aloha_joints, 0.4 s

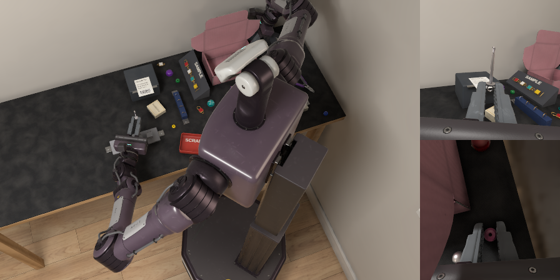R joints 44 76 -94 42 -31 50 -146, 347 -660 19, 30 32 -90, 68 -73 -4, 17. L joints 36 43 -88 89 23 29 -130, 482 -15 142, 42 -91 4, -91 -42 0, 11. Torso joints 861. Base. Camera -127 502 1521, 22 -39 -90, -85 -53 2
[0.624, 0.749, -1.539, 1.552, 0.401, 0.499, -2.267, 0.10, 0.764, 1.329, -1.646, 0.731, -0.547, 0.876, -2.553, 0.15, 0.861, 0.000, 0.000, 0.000]

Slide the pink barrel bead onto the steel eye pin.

[0.623, 0.750, -1.539, 1.553, 0.401, 0.499, -2.267, 0.00, 0.862, 1.429, -1.684, 0.807, -0.646, 0.878, -2.622, 0.12, 0.861, 0.000, 0.000, 0.000]
